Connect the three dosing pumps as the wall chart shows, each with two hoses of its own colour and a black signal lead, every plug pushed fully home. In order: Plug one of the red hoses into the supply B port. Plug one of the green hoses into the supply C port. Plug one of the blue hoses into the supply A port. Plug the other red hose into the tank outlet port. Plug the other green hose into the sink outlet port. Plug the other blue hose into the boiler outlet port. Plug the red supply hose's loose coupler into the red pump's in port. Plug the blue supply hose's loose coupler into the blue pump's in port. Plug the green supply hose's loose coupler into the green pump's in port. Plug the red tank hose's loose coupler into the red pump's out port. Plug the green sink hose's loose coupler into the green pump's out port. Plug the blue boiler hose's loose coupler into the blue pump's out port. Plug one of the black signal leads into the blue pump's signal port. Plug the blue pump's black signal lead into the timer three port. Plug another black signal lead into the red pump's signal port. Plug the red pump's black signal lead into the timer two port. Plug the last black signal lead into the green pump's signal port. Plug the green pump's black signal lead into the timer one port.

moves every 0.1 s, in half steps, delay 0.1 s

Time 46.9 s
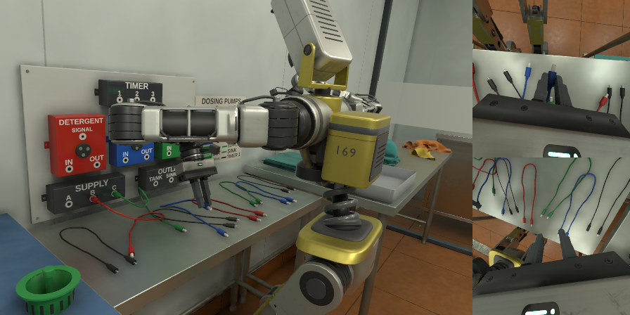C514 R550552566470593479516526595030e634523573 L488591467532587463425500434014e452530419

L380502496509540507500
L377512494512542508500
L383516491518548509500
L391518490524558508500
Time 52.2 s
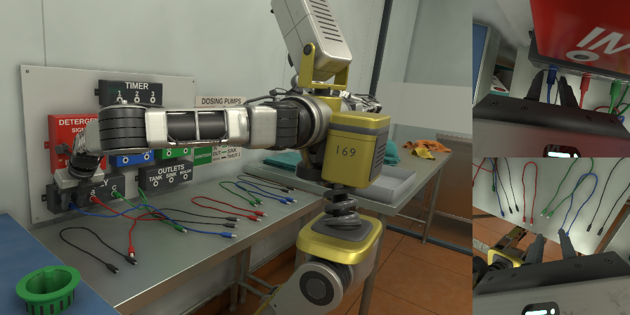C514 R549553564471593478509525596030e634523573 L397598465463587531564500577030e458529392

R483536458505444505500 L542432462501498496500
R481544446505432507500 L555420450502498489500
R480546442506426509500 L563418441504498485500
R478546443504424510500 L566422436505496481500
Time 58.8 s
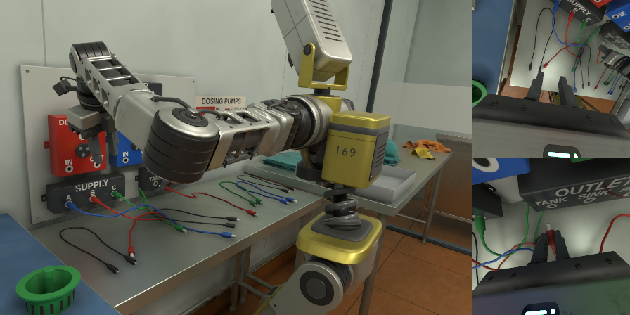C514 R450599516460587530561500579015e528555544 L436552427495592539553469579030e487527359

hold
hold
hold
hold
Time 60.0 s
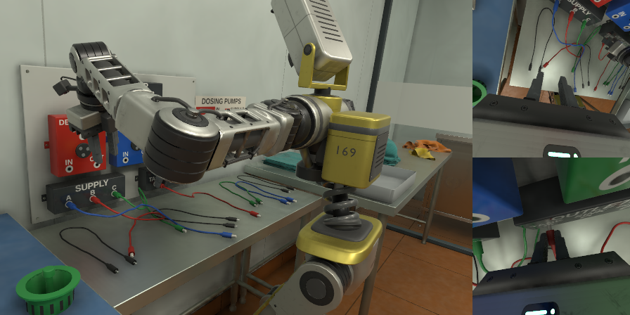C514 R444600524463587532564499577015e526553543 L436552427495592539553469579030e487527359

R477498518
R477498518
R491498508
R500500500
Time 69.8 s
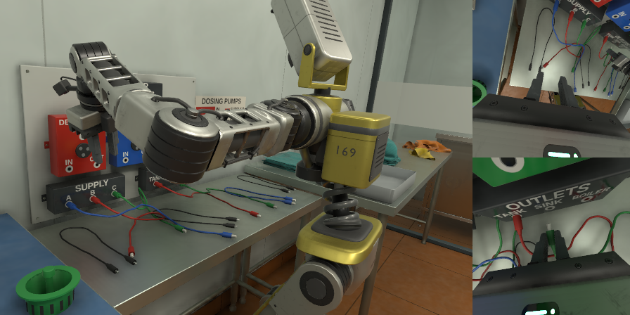C514 R460599530461587532563500577015e538558557 L436552427495592539553469579030e487527359

hold
hold
R498500502
R492502515498500498500
R485502531497500496500
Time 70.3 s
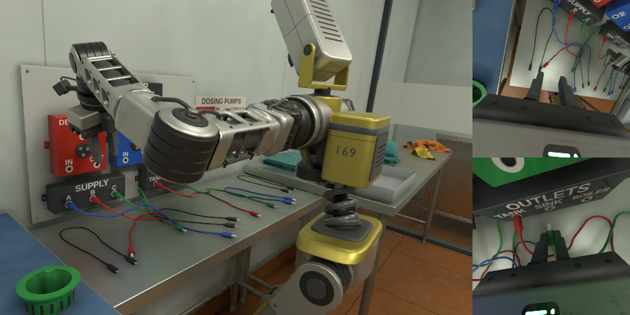C514 R460599530461587532563500577015e538558557 L436552427495592539553469579030e487527359

R483502529497500496500
R483500519
R484500513
R484500513
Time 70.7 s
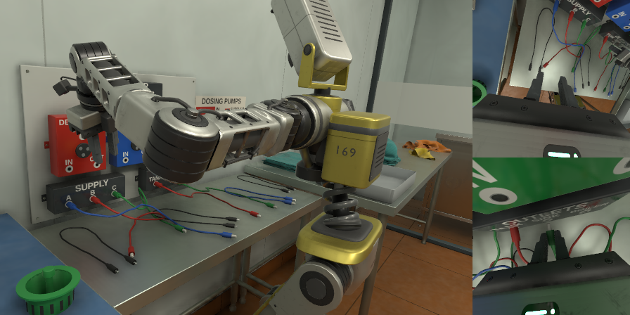C514 R456600536463588530563500577015e537557557 L436552427495592539553469579030e487527359

R482500515
R477498518
R477498518
R477498518
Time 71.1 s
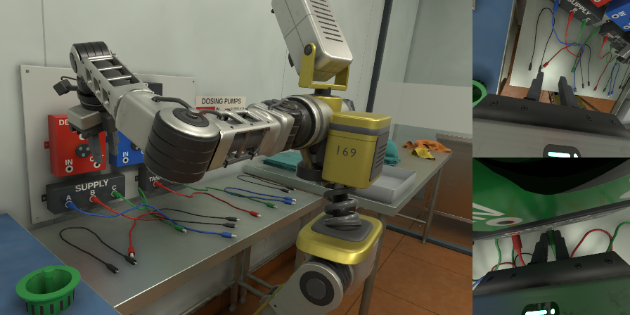C514 R454600538465589529563500577015e536556557 L436552427495592539553469579030e487527359

R489498508
R500500500
R502500498
hold
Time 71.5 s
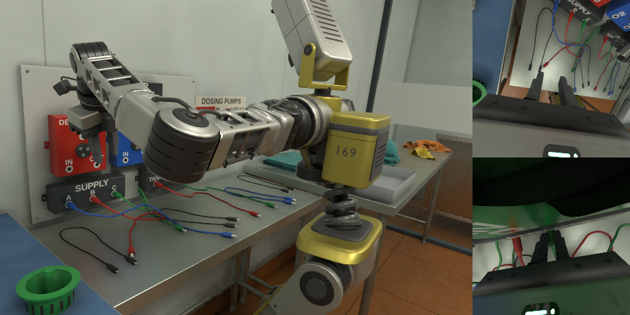C514 R453600538464588530563500577015e536556557 L435552427495592539553469579030e487527359

hold
R502498500500500500516
hold
hold
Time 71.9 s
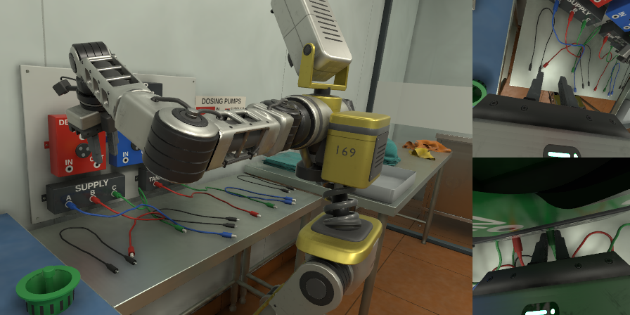C514 R453600538463588530563500577020e536556557 L436552427495592539553469579030e487527359

R500500500
R505490495
R518470487500498500500
R538452484500488500500e517482532
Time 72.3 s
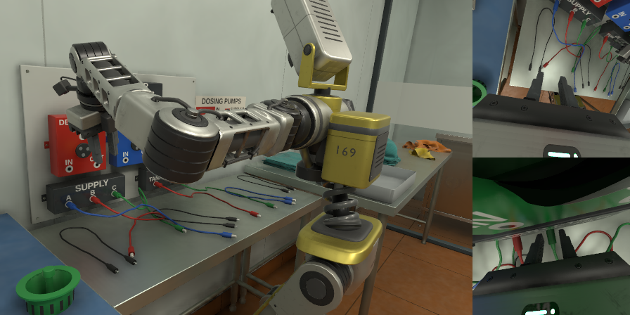C514 R454598537463588530563500577031e537556558 L436552427495592539553469579030e487527359

R562442485500470500500
R580452495500450500500
R586476508500432500500
R588496516500424500500
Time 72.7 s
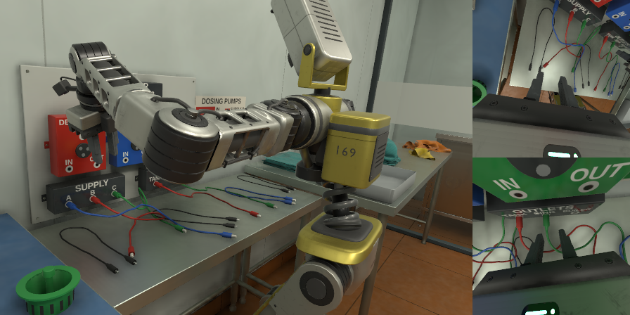C514 R466588535457588522545500589031e545553567 L436552427495592539553469579030e487527359

R587506520500420500500
R585508520500420500500
R585508520500420498500
R585506520500420500500
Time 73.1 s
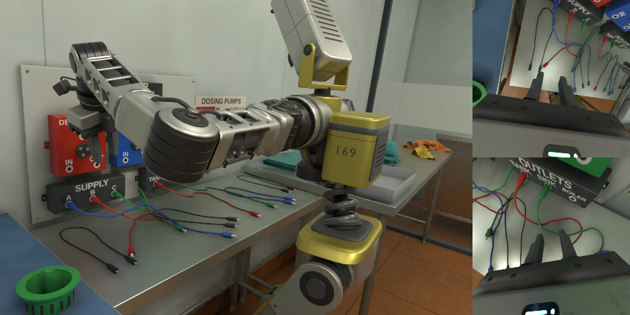C514 R487588539452588491482500598031e576550583 L436552427495592539553469579030e487527359

R587508522500420500500
R585508522500420500500
R583506523498420500500
R585506522498420498500
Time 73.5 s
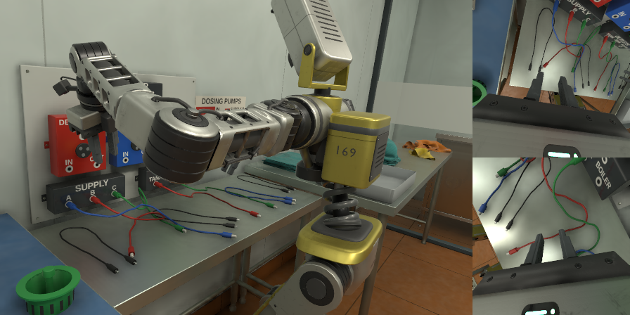C514 R506590544465587466430499571031e594545586 L436552427495592539553469579030e487527359

R585506522500420500500
R585508522500420500500
R585508522500420498500e516484501
R585508522500418498500e512486502
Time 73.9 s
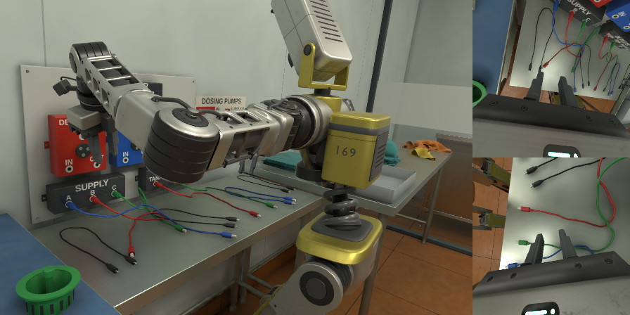C514 R524591549490587452402500519031e601542586 L436552427495592539553469579030e487527359

R585506522500418500500
R587508522500420500500
R585508524500420498500
R585508524500420498500
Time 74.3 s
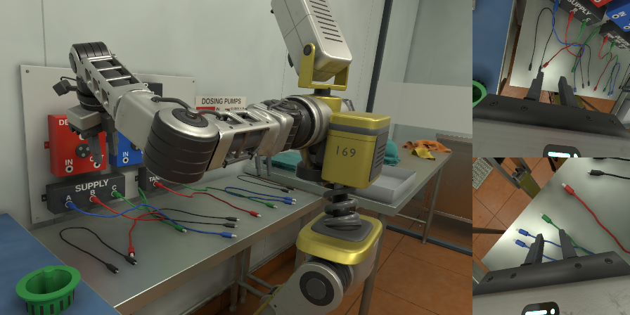C514 R543593553519587455408500461031e604540585 L436552427495592539553469579030e487527359

R585508522500420500500
R581520523500424500500
R573542522500430498500
R555554515502448498500
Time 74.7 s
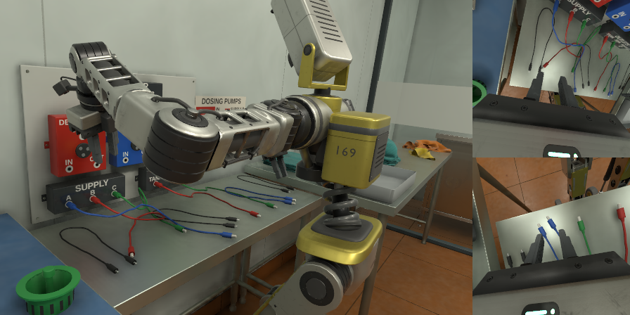C514 R559595558539587470439499420031e608539585 L436552427495592539553469579030e487527359

R530554507500472500500
R511542502500490500500
R500524502
R500508500
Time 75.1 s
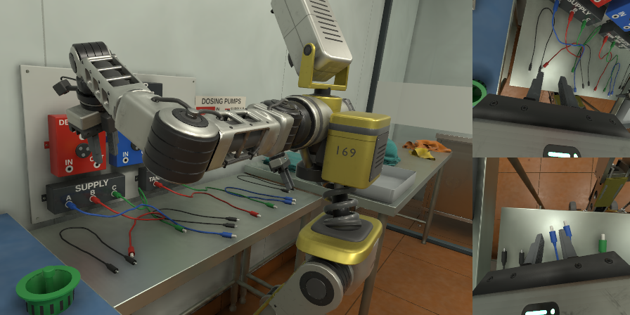C514 R567606560546586481462500408031e610542584 L436552427495592539553469579030e487527359

hold
R500500500
R500500500500498500500
hold
R500500500500500500500
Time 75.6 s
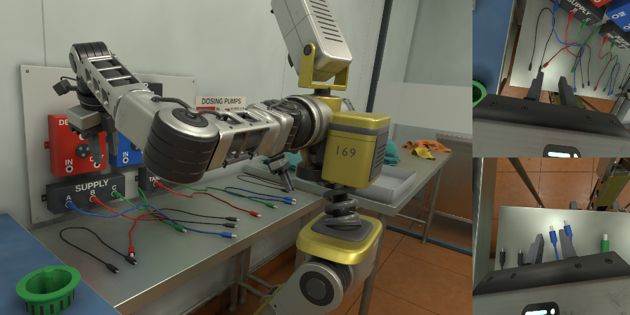C514 R567607560546587481462500407031e610542584 L436552427495592539553469579030e487527359

R500514500
R500536500
R500548500
R500542500
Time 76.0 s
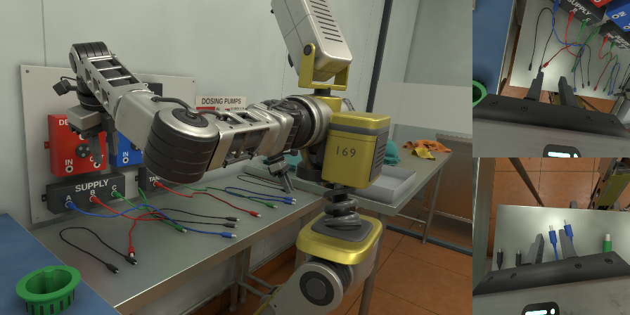C514 R567610560546587481462500408031e609543583 L436552427495592539553469579030e487527359

R500530498
R500516500
R500506500500500502469
R500500500
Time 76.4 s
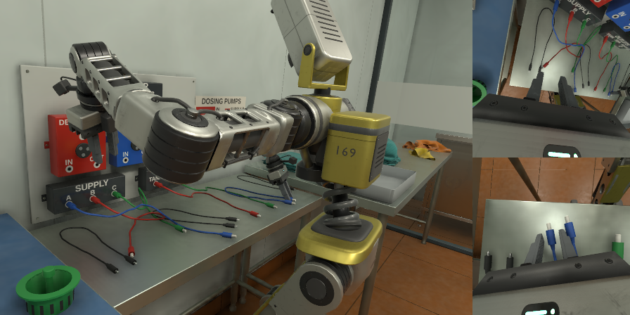C514 R567617560547586481462500407031e608546583 L436552427495592539553469579030e487527359

hold
hold
R500488500
R500470500
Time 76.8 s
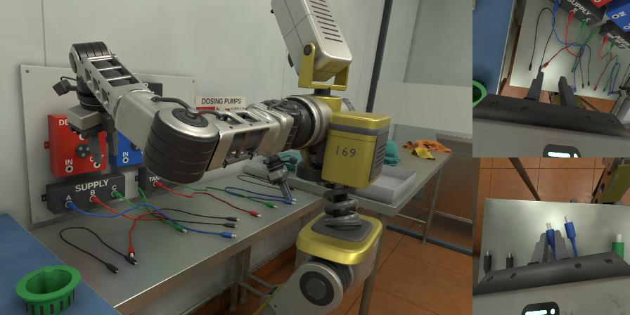C514 R567617560546587481462500407014e608546583 L436552427495592539553469579030e487527359

R500440500
R500410500
R488392498500504498500e503464508
R466388493500512498500
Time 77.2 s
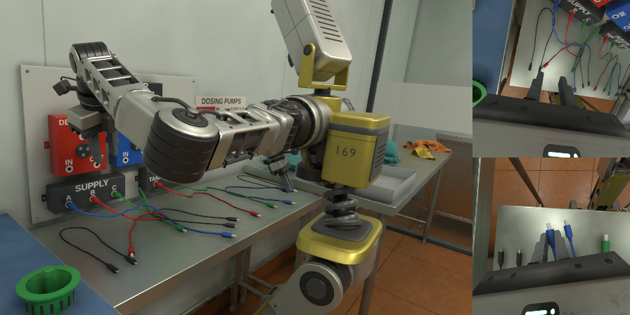C514 R567605560545587481462500407014e611541583 L436552427495592539553469579030e487527359

R437414486500522498500
R406458481498534498500e419510514
R385492479498540498500e405510512
R379508478500542500500
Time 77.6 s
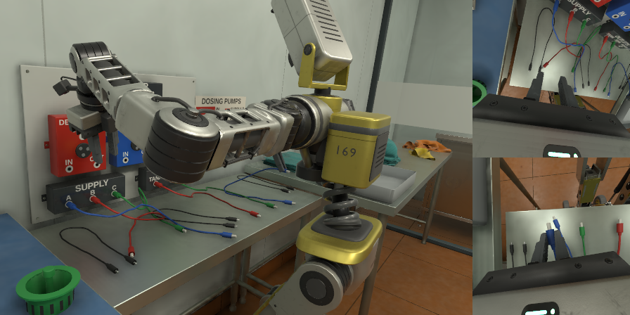C514 R554587557543587474448500415014e601539586 L436552427495592539553469579030e487527359

R382514475502548502500
R388516474500554502500
R397516477500564502500
R409514477500572502500
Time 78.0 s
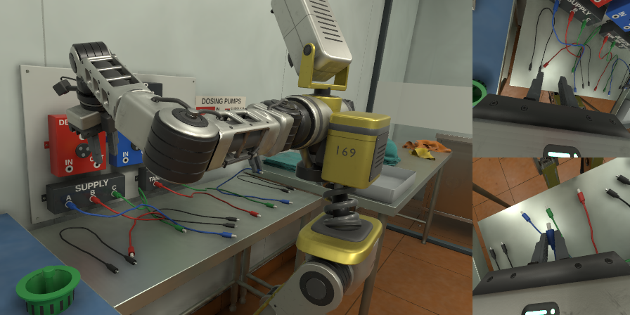C514 R528590552532586461421501438014e582543586 L436552427495592539553469579030e487527359

R419512475500578502500
R423510476500584502500
R427510478500586502500
R429508477500584502500
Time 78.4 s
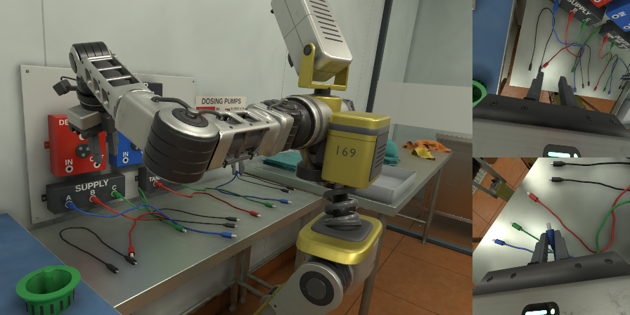C514 R510592547505587450400501491014e579546585 L436552427495592539553469579030e487527359

R430508481500586502500
R434510483500588500500
R439510488500588500500
R444510491500590502500
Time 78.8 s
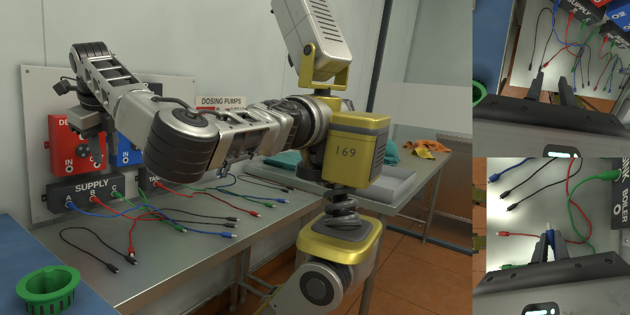C514 R495594543474587458415500553014e579549584 L436552427495592539553469579030e487527359

R451510496500594502500
R455510499500596500500
R458510503500596500500
R458510505500596500500
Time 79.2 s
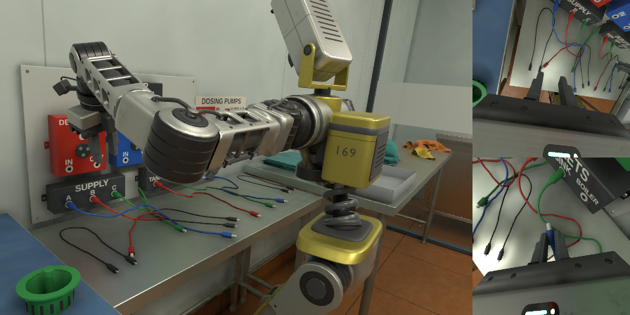C514 R484596542453587484468500595014e575552582 L436552427495592539553469579030e487527359

R459510507500596502500e427528462
R461508507500594502500e419524453
R466506506500580500500e427520451
R478506502500558500500e447514460
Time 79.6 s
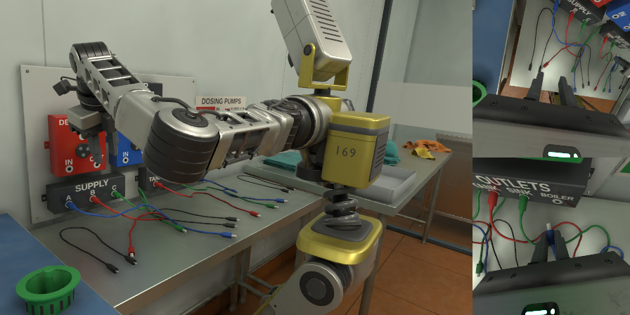C514 R474599543455587522544500590014e556559571 L436552427495592539553469579030e487527359

R488504502500534500500
R494502501500516500500
R496502501500506500500
hold
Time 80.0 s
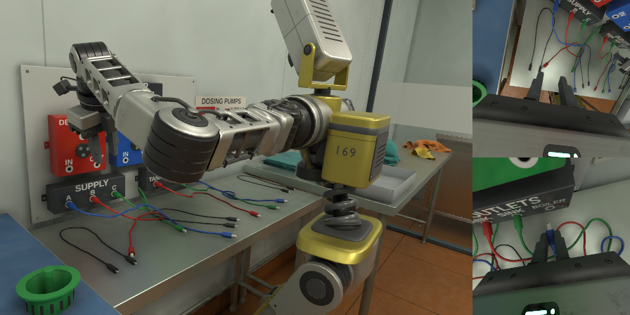C514 R471599544461587532563500578014e551560567 L436552427495592539553469579030e487527359

R500500500
hold
hold
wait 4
R494502515500502500500
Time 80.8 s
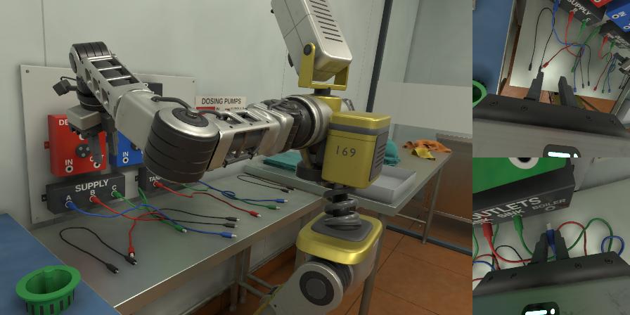C514 R471599544461587532563500578014e551560567 L436552427495592539553469579030e487527359

R487504531
R485504529498502500500
R483500519
R484498513500500500500
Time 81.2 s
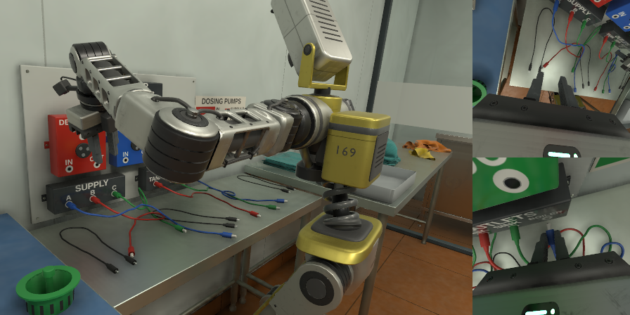C514 R469600549462587532564500577014e551560568 L436552427495592539553469579030e487527359

R484498511
R480500514
R477498520
R477496520
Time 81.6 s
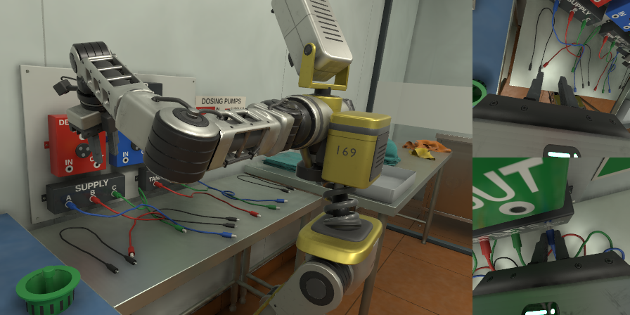C514 R466600551463587531564500577014e550559567 L436552427495592539553469579030e487527359

R479496518
R489498510
R500498500
R502500498
